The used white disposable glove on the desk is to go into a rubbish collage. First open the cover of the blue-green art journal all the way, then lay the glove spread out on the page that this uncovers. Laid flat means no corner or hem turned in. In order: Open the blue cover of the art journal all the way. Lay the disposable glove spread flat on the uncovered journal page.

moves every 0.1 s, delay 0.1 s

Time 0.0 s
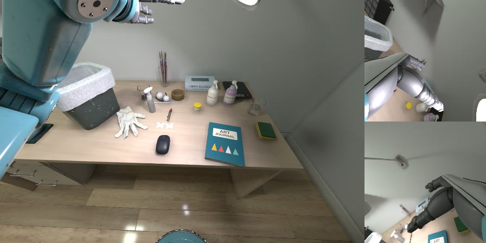C547 R604522306415513551551499586096t515488623i521606624m504606625e615586245 L488506351570515570571473435096t515512623i521394624m504394625e417539302

hold
R499503503498502501500t500506501i500494501m500494500
R497508509495505502500t500511501i500489501m500488500
R495514515492508503500t500511501i500488501m500488500
R494519520490510504500t500512500i500489500m500488500
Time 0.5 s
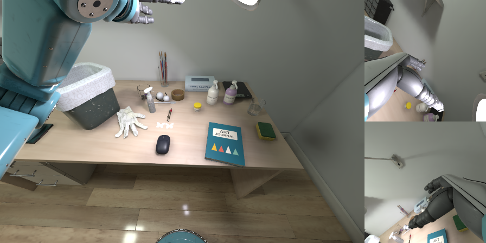C547 R604524309417513554555504583086t515496624i521596626m504597625e615587245 L488506351570515570571473435096t515512623i521394624m504394625e417539302

R493522522488511504500t500512500i500489500m500488500
R492523523488512504500t500512500i500490500m500488500
R492522521488513504500t500504500i500499500m500499500
R492523520488513504500t501513499i500493499m500496499e500499502
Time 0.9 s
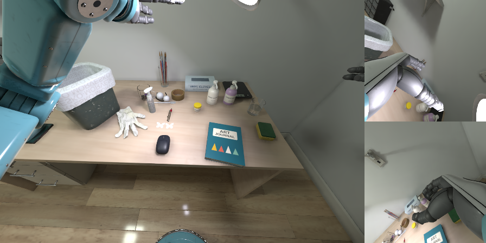C547 R601534319426519565567521571058t515510624i521583626m504583625e615588243 L488506351570515570571473435096t515512623i521394624m504394625e417539302

R491524518487514504500t500503500i500497500m500497500e501498504
R490524517488514504500t500508500i500493500m500495500e501496506
R489523515488514504500t499497500i500501500m500499500
R489523513488513503500i500501500
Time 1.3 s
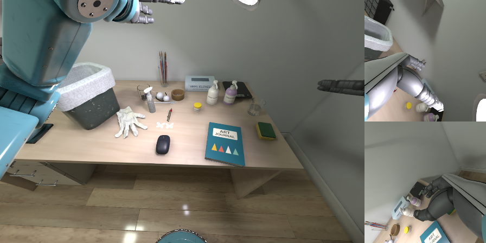C547 R598544327439527574578537551047t515518624i521578625m504580625e615587244 L488506351570515570571473435096t515512623i521394624m504394625e418539302

R489524512489514503500t500496500e506490507
R488525510489514503500e511484504
R487526507489514502500e514478504
R486526505489515502500e512477508
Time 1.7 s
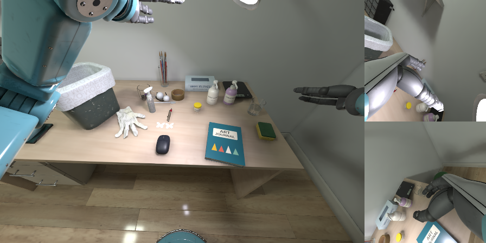C547 R593555331453537580584547527052t515514624i521580625m504581625e618582247 L488506351570515570571473435096t515512623i521394624m504394625e418539301

R485527502490515502500e506481513
R484528499490515502500e501486517
R483529495490515502500e496491520
R482528492491516502500e495491521
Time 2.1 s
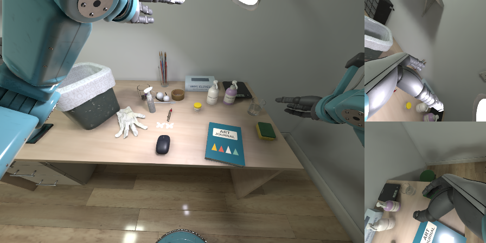C547 R587567332470548582586551501052t515514624i521580625m504581625e621575252 L488506351570515570571473435096t515512623i521394624m504394625e417539302

R480527489493515502500e501478519
R481526487494514501500e507463518
R483526484494514501500e506456519
R483526480494514502500e501458521
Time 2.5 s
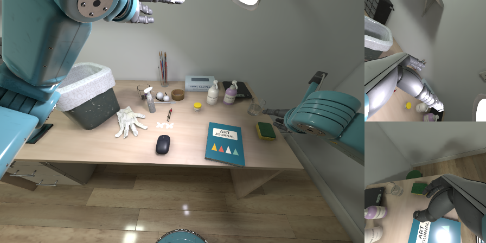C547 R580578327488556582582552477052t515514624i521580625m504581625e621566260 L488506351570515570571473435096t515512623i521394624m504394625e417539302

R483526476495513502500e495463523
R481528472496514502500e488468527
R479529466497515502500e479473531
R478528462498516501500e472480534
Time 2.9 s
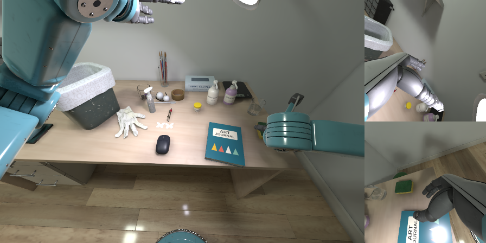C547 R573590317503560580574552458052t515514624i521580625m504581625e619550270 L488506351570515570571473435096t515512623i521394624m504394625e417539301

R478527459499515501500e468490534
R481524463499512502500e468498528
R485519470500510502500e473502521
R490512480500507501500e481503514
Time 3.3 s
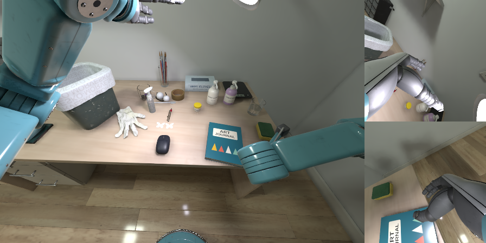C547 R565600301517560578564553445052t515514624i521580625m504581625e607545283 L488506351570515570571473435096t515512623i521394624m504394625e418539301

hold
R499502498
hold
hold
Ri500508500
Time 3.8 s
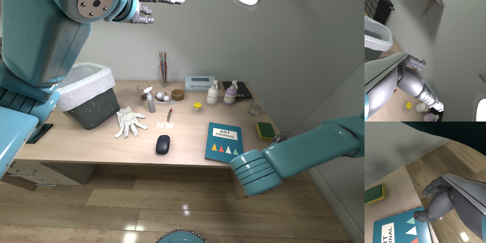C547 R563602297520560577561554442052t515514624i521580625m504581625e602546287 L488506351570515570571473435096t515512623i521394624m504394625e417539302

Ri500512500
hold
Ri500507500
hold
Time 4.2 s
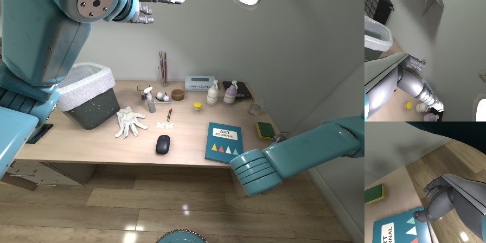C547 R563602297520560577561554442058t515513624i521592626m504581625e602546287 L488506351570515570571473435096t515512623i521394624m504394625e417539302

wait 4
Lm500501500
Li498500500m500515500
Li496500500m500547485
Li495500500m501554465
Lm502540454
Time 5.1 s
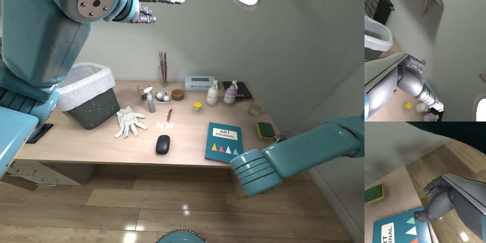C547 R563602297520560577561554442059t515513624i521594626m504581625e602546287 L488506351570515570571473435091t515512623i519394624m504416623e417539302

Li498500500m502516466
hold
Lm500501494
hold
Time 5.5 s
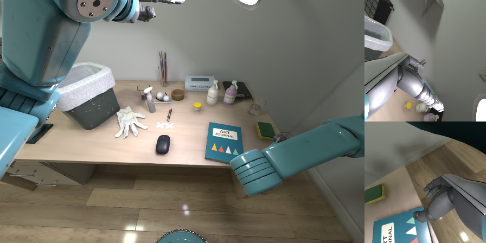C547 R563602297520560577561554442059t515513624i521594626m504581625e602546287 L488506351570515570571473435072t515512623i516395624m506456576e417539302

R499505504e498496502 L499500501501501501500t500495501i500505501
R498515512e494492505 L499501504503503504500t500489501i500511501
R498524516e490491507 L497501507505505507500t500488501i500512501
R499529515e490500506 L496502510507506509500t500487500i500512500
